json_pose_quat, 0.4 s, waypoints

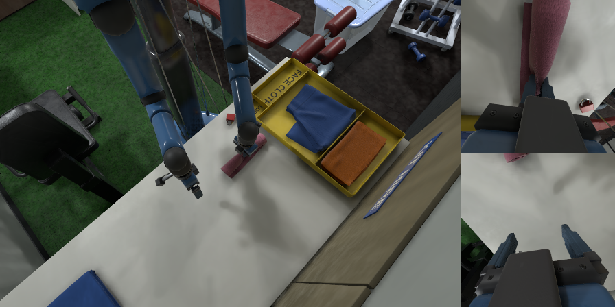R 410 -337 158, 10 0 -99, 98 -14 10, 94. L 419 -58 42, -10 0 -99, -99 0 10, 14. Base. Camera 783 -437 1206, -31 26 -91, 70 71 -4
{"right": {"position": [0.410, -0.337, 0.158], "rotation": [0.036, 0.755, 0.653, 0.038], "gripper": 0.094}, "left": {"position": [0.419, -0.058, 0.042], "rotation": [0.035, 0.705, -0.707, -0.037], "gripper": 0.014}, "base": [0.000, 0.000, 0.000]}

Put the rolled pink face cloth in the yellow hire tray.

{"left": {"position": [0.396, -0.042, 0.130], "rotation": [0.042, 0.704, -0.707, -0.044], "gripper": 0.010}}
